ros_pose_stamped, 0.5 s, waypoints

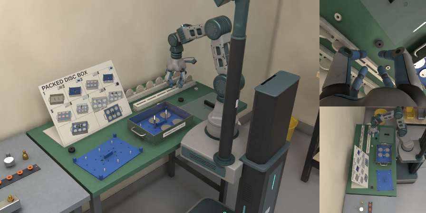R 490 -185 101, 1 -2 -100, 9 100 -2, 48, tips 0 -34 156, 34 0 156, 0 33 156, -34 0 156. Base. Camera -650 1221 1022, 57 -64 -51, -74 -67 0
pose: {position: {x: 0.4899, y: -0.1851, z: 0.1011}, orientation: {x: 0.043, y: 0.999, z: -0.011, w: 0.007}}
gripper: {position: 0.0483}
thumb: {thumb_x: 0.0000, thumb_y: -0.0344, thumb_z: 0.1564}
index: {index_x: 0.0336, index_y: 0.0000, index_z: 0.1562}
middle: {middle_x: 0.0000, middle_y: 0.0329, middle_z: 0.1560}
ring: {ring_x: -0.0342, ring_y: 0.0000, ring_z: 0.1561}
base: {forward: 0.0000, left: 0.0000, turn_left: 0.000}

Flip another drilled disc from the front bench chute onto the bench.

pose: {position: {x: 0.5369, y: -0.2784, z: 0.0991}, orientation: {x: 0.386, y: 0.922, z: 0.001, w: 0.000}}
gripper: {position: 0.0393}
thumb: {thumb_x: 0.0000, thumb_y: -0.0305, thumb_z: 0.1567}
index: {index_x: 0.0292, index_y: 0.0000, index_z: 0.1558}
middle: {middle_x: 0.0000, middle_y: 0.0288, middle_z: 0.1557}
ring: {ring_x: -0.0299, ring_y: 0.0000, ring_z: 0.1557}
